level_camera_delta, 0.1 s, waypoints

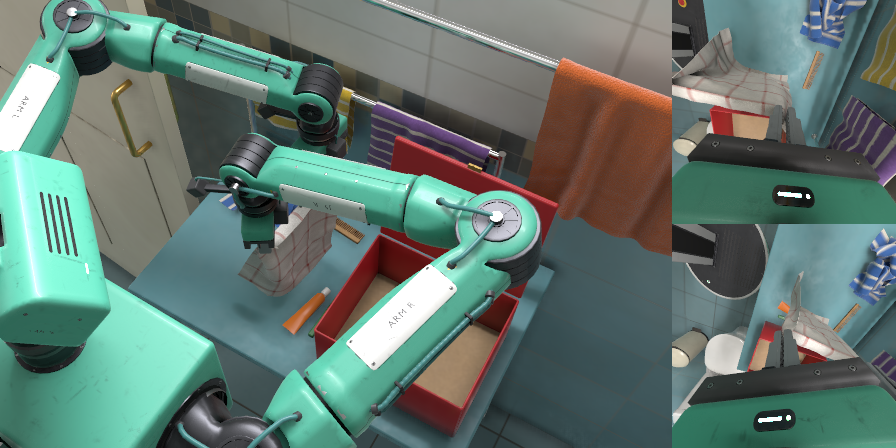R -133 1038 686, 1 100 1, -4 -1 100, 2. L -43 1042 828, -1 100 0, 53 0 85, 7. Base. Camera 1328, -1 82 57, 100 1 0

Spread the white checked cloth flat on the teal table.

R498483503498503501502 L498484501500501500499 B500499500
